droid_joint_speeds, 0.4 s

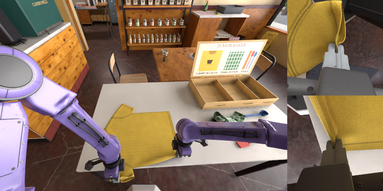R joints 95 58 61 132 -70 -87 6, 313 -182 26, -17 -1 -99, 98 5 -17, 4. L joints 134 4 27 140 -33 -26 -20, 213 124 28, -33 -2 -94, -94 -5 33, 3. Torso joints 696. Base. Head 0 46. Camera 131 0 654, 70 0 -72, 0 -100 0

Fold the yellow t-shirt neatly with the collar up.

[0.00, 0.01, 0.00, 0.00, 0.01, 0.00, -0.01, 1.00, 0.00, 0.00, 0.00, 0.01, 0.00, 0.00, 0.00, 0.99, 0.000, 0.000, 0.000, 0.000, 0.00, 0.00]
